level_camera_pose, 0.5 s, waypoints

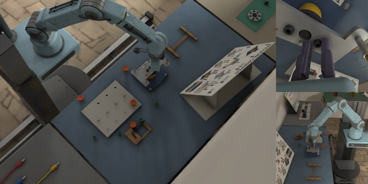R 106 1481 758, 0 100 1, 1 -1 100, 18. Base. Camera 2387, 2 93 37, 100 -2 0
R527870439500600501501499600018 B500500500

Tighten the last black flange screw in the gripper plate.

R525870438500600501409499541018
